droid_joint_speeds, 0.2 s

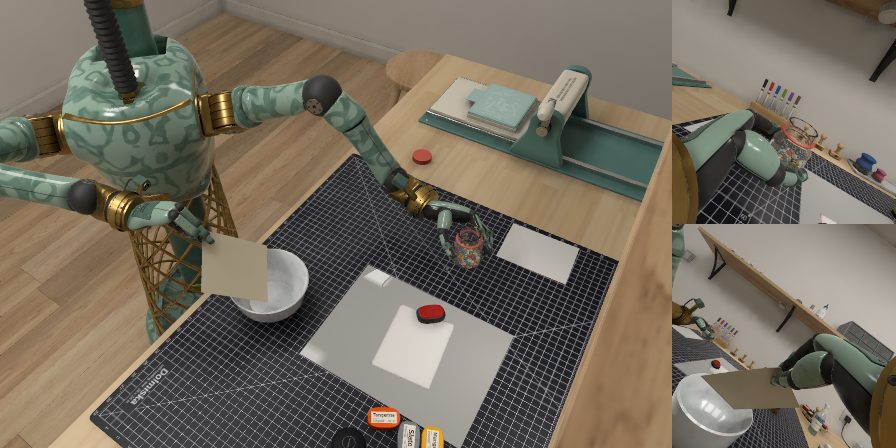R joints 120 21 68 110 -4 26 -50, 416 127 930, 33 67 -67, 45 52 73, 0, tips 13 36 105, 15 45 106, 5 38 53. L joints 134 44 -37 84 -28 50 95, 458 563 847, 97 -6 -25, -9 -99 -11, 48, tips 13 -11 105, 17 -74 108, 3 -68 105. Torso joints 493. Camera 994 231 1549, -67 12 -73, 20 98 -1

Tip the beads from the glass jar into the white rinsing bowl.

[-0.15, 0.02, 0.03, 0.04, -0.10, 0.12, 0.02, 1.00, 0.000, 0.000, 0.000, 0.000, 0.000, 0.000, 0.000, 0.000, 0.000, 0.56, 0.02, -0.56, 0.44, -0.93, 0.86, 0.01, 0.60, 0.000, 0.000, 0.000, 0.000, 0.000, 0.000, 0.000, 0.000, 0.000, 0.000]
